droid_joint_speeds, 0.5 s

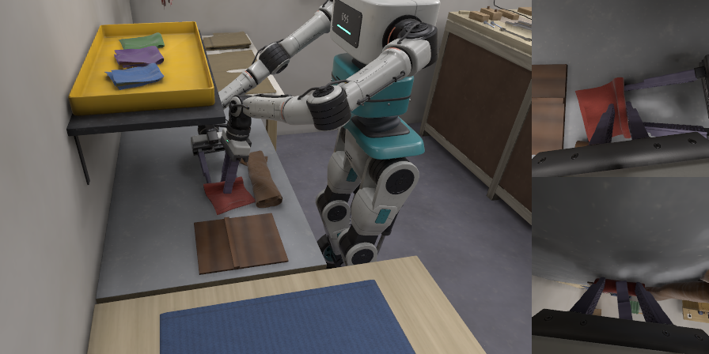R joints 58 -10 -55 5 -66 69 -111, 541 111 19, -9 87 -48, -99 -10 1, 70. L joints 73 27 -98 86 61 -71 74, 534 140 18, 23 7 -97, 13 -99 -4, 27. Torso joints 403. Base. Camera 657 1172 756, -19 -80 -56, -97 22 1

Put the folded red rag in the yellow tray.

[0.00, 0.00, 0.00, -0.01, 0.00, 0.00, 0.00, 0.46, 0.03, -0.07, -0.02, -0.03, 0.00, -0.12, 0.02, 0.79, 0.000, 0.000, 0.000, 0.000]
